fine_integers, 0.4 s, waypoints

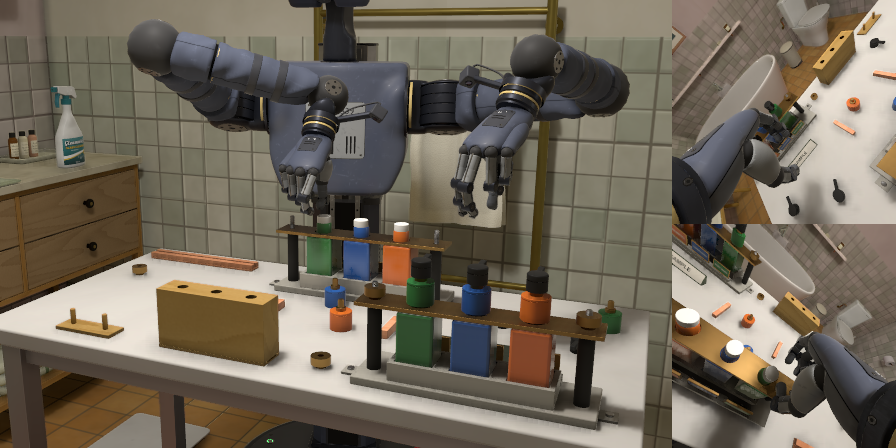R 412 6 987, 1 1 -100, 97 -23 1, 19, tips 16 23 106, 17 70 108, 6 44 68, -10 42 60, -22 40 54. L 601 274 1055, -1 0 -100, -81 58 1, 46, tips 15 -16 124, 23 -77 125, 6 -78 125, -10 -40 66, -21 -39 60. Base. Camera 1655 211 1277, -96 -13 -24, -13 99 0
41240,576,98684,24607,19452,229,1857,1640,2329,10650,1722,6958,10776,643,4414,6793,-1006,4172,5971,-2177,4033,5430,60081,27375,105483,14331,-27870,-30,4593,1518,-1646,12439,2327,-7684,12543,638,-7794,12516,-1023,-4027,6595,-2143,-3877,5966,0,0,0

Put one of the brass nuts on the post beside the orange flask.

43368,-7161,100619,21794,22568,81,1756,1637,2359,10591,1713,6972,10749,643,4310,7435,-1006,4072,6471,-2152,3916,5917,65341,18603,103806,13437,-28351,-11,4024,1516,-2075,12397,2329,-7533,12542,607,-7726,12563,-923,-4027,6595,-2148,-3931,5959,-1,0,4
